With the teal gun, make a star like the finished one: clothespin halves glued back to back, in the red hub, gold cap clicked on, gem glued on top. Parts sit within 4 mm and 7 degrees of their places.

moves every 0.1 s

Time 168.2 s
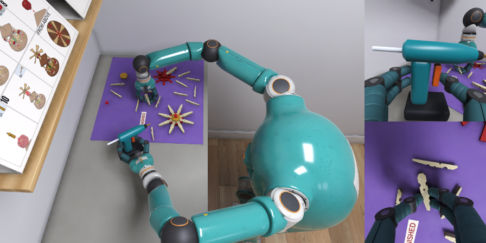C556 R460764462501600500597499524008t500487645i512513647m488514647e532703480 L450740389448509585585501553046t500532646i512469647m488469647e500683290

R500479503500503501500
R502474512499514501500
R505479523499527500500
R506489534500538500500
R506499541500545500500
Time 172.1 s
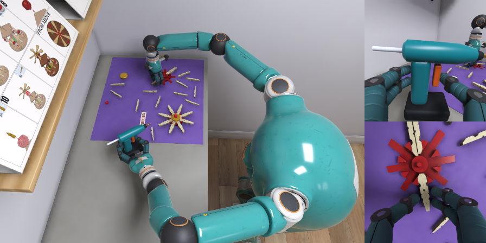C556 R467764493500600499563500422020t500481645i512518647m488518647e542703491 L450740389448509585585501553046t500532646i512469647m488469647e500683290

R499479496500499500500t500501500i500499500m500499500
R493475484500493500500
R486479470500486500500
R479487458501480500500
R476494451501477500500
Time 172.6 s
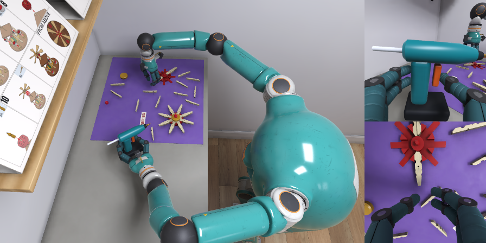C556 R462754481500600500576500436018t500482645i512518647m488517647e537699485 L450740389448509585585501553046t500532646i512469647m488469647e500683290

R475500449500476500500
R476503450500476500500
R478504455500479500500
R481504460500482500500
R487504472500487500500
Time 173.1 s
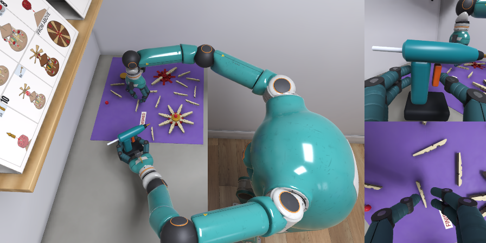C556 R450755456500600500596500471018t500482645i512518647m488517647e524701468 L450740389448509585585501553046t500532646i512469647m488469647e500683290

R492503482500491500500
R496502492
hold
hold
hold
R500507501500499501500
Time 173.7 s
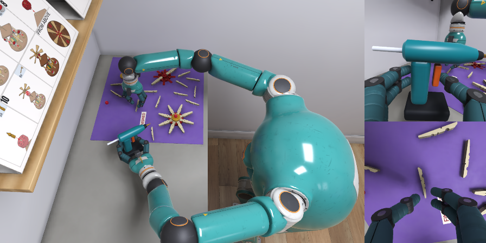C556 R448756451500600500598500479018t500482645i512518647m488517647e522701463 L450740389448509585585501553046t500532646i512469647m488469647e500683290

R499515501
R499517501
R500514500501500500500t500504500i500495500m500495500
R500511500t500505500i500494500
R500509500t500505500i500494500m500494500
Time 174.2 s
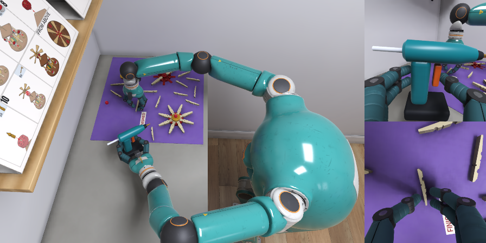C556 R448764451499600501598501480012t500485645i512514647m488514647e522705464 L450740389448509585585501553046t500532646i512469647m488469647e500683290

R500506500t500505500i500494500m500494500
Rt500505500i500494500m500494500
Rt500505500i500494500m500494500
Rt500501500i500497499m500493499
Rt500502499i500497499m500497499
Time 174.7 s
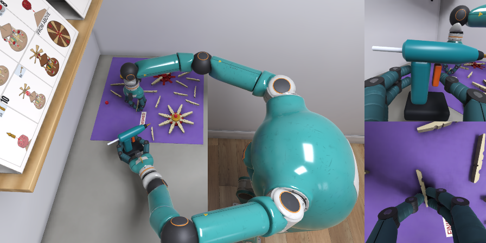C556 R448764451499600500598501480003t500490646i512509648m488511648e522705464 L450740389448509585585501553046t500532646i512469647m488469647e500683290

R499503500500500500500t500505497i500495497m500495497
Rt500509496i500493497m500493497
hold
R500500500
R500490500
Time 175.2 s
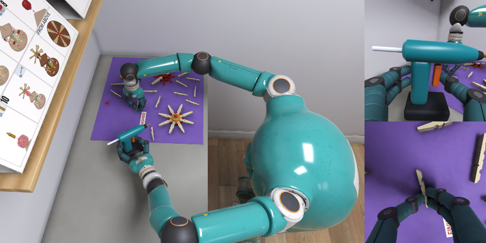C556 R448765451500600500598501480001t500490645i512508647m488510647e522705464 L450740389448509585585501553046t500532646i512469647m488469647e500683290

R501478499500499500500
R509466492500495500500
R519462483500489500500e511476515
R528464474500486500500
R535468467500483500500
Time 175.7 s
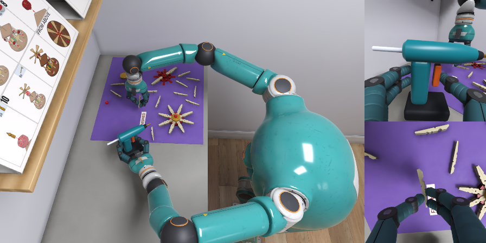C556 R453750446499600501600501491001t500490645i512508647m488509647e526696470 L450740389448509585585501553046t500532646i512469647m488469647e500683290

R539472463500477500500
R540474463501472500500
R540476462501471500500
R540477461500472499500
R540478460500472499500
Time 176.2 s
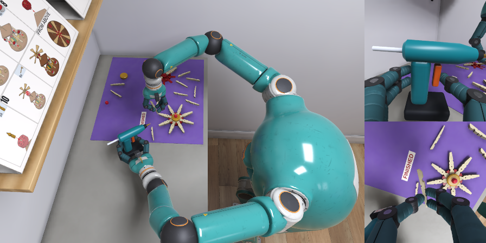C556 R477734425498600501591501541001t500490645i512508647m488509647e532688476 L450740389448509585585501553046t500532646i512469647m488469647e500683290

R534479460501472500500
R513484462501481499500
R491491466500492499500
R481497475
R481499483
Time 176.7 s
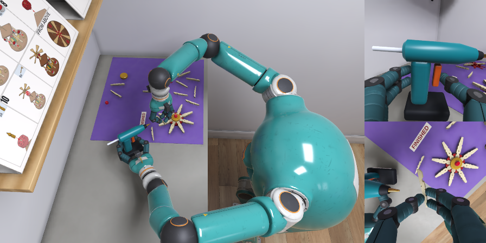C556 R482727408498600502576501565001t500490645i512508647m488509647e526685465 L450740389448509585585501553046t500532646i512469647m488469647e500683290

R485499490500500500500
R489500493
R494500496
R498500499
hold
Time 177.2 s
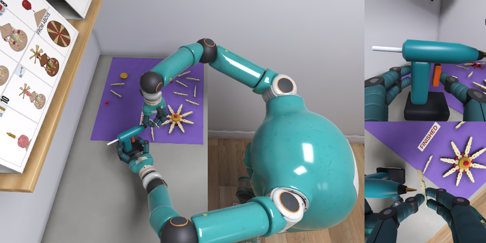C556 R476727403498600502576500565001t500490645i512508647m488509647e524685459 L450740389448509585585501553046t500532646i512469647m488469647e500683290

hold
R500498499499501500500
R499497498499503500500
R499497498
Re501496499
